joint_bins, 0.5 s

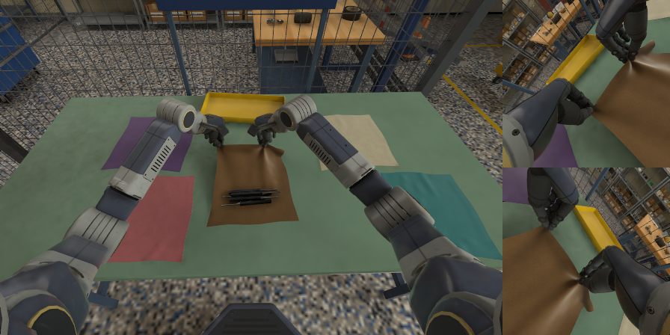R joints 16 55 -57 69 38 -64 11, 632 -40 913, 3 2 -100, 89 45 3, 0, tips 15 40 125, 21 50 126, 2 47 125, -13 47 122, -28 49 109. L joints 23 49 -50 75 35 -69 4, 628 110 915, 3 -2 -100, -92 39 -3, 0, tips 17 -45 123, 22 -55 127, 6 -41 122, -13 -47 122, -28 -49 109. Torso joints 599. Base. Head 0 52. Camera 110 0 1453, 61 0 -79, 0 -100 0

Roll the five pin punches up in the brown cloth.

125 130 130 120 130 132 125 1 128 128 128 128 128 128 128 128 128 128 128 128 128 128 128 125 131 129 120 130 132 125 0 128 128 128 128 128 128 128 128 128 128 128 128 128 128 128 128 128 128 128 128 128
